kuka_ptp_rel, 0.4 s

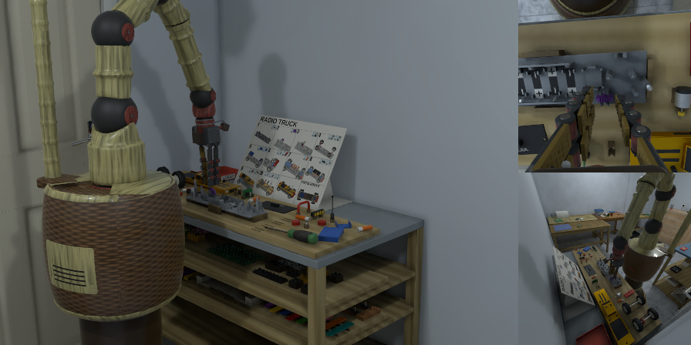R joints 2 3 43 107 -8 27 -156, 459 -33 102, -1 -6 -100, 33 94 -7, 28. Torso joints 253. Camera -1469 -1260 697, 85 46 -25, 47 -88 -1

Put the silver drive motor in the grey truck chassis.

PTP_REL {A1 -2.92, A2 0.18, A3 -1.81, A4 -2.26, A5 3.81, A6 4.88, A7 23.35}
GRIP(43.9)
